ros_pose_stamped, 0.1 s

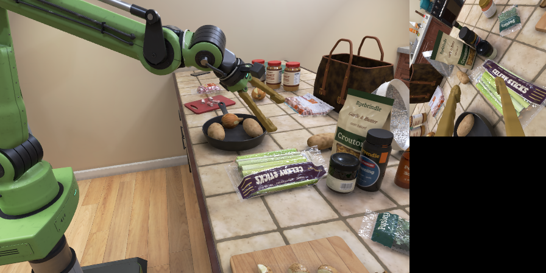R 845 -200 218, 68 8 -73, -50 -68 -54, 79. Camera 579 -809 492, 11 88 -46, 98 -16 -8
pose: {position: {x: 0.8454, y: -0.2002, z: 0.2177}, orientation: {x: -0.859, y: 0.356, z: -0.320, w: 0.180}}
gripper: {position: 0.0787}

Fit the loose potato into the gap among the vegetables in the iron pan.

pose: {position: {x: 0.8787, y: -0.1731, z: 0.2064}, orientation: {x: -0.889, y: 0.289, z: -0.324, w: 0.144}}
gripper: {position: 0.0757}
